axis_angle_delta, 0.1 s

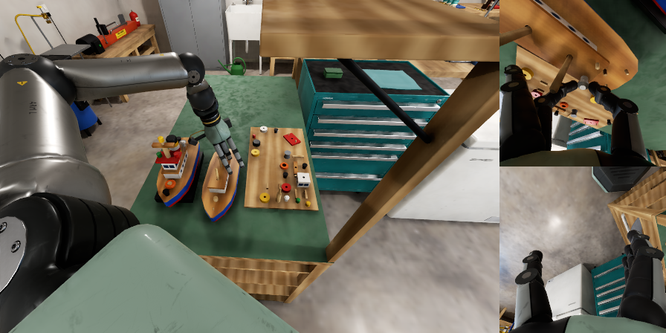R 379 -395 1134, 0 1 -100, 0 100 1, 126, tips 0 -75 145, 23 74 147, 0 74 147, -23 74 147. L 504 392 960, 12 -19 -97, 52 85 -10, 15, tips 0 18 145, 23 -93 137, 0 -15 147, -23 -90 139. Base. Head 33 48. Camera 120 43 1466, 56 36 -75, 54 -84 0

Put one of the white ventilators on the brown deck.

right position: 0.0 0.0 0.0
left position: 0.0 0.1 -0.3; gripper: 0.0; thumb: 0.0 -0.3 -0.1; index: 0.0 -0.2 -0.2; middle: 0.0 0.5 -0.1; ring: 0.0 0.0 0.0
base: 0.0 0.0 0.0
